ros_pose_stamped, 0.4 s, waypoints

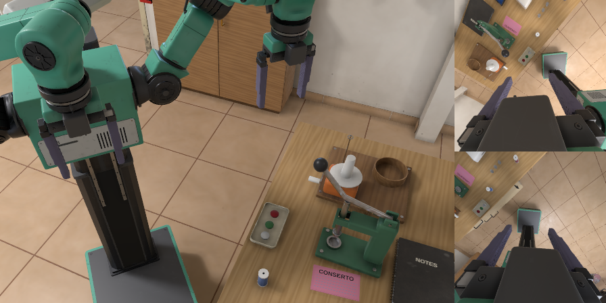R 391 8 1347, 0 0 -100, 0 -100 0, 80. L 346 389 1347, 0 0 -100, 0 -100 0, 80. Camera 910 47 1850, -65 26 -71, 37 93 0
right_pose: {position: {x: 0.3910, y: 0.0080, z: 1.3474}, orientation: {x: 1.000, y: 0.000, z: 0.000, w: 0.000}}
right_gripper: {position: 0.0800}
left_pose: {position: {x: 0.3463, y: 0.3892, z: 1.3471}, orientation: {x: 1.000, y: 0.000, z: 0.000, w: 0.001}}
left_gripper: {position: 0.0800}

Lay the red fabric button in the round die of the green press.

right_pose: {position: {x: 0.3909, y: 0.0077, z: 1.3477}, orientation: {x: 1.000, y: 0.000, z: 0.000, w: 0.000}}
left_pose: {position: {x: 0.3428, y: 0.3975, z: 1.3202}, orientation: {x: 1.000, y: 0.017, z: 0.011, w: -0.004}}
left_gripper: {position: 0.0720}
